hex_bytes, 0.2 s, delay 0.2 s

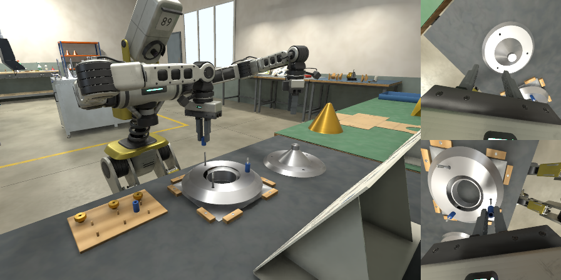R -26 249 723, -1 100 0, -88 0 47, 15. L 325 202 916, 0 100 0, -14 0 -99, 53. Base. Camera 1224, 0 34 94, 100 1 0

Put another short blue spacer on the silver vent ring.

800800800800800800FFF80080080080080080085C800800800
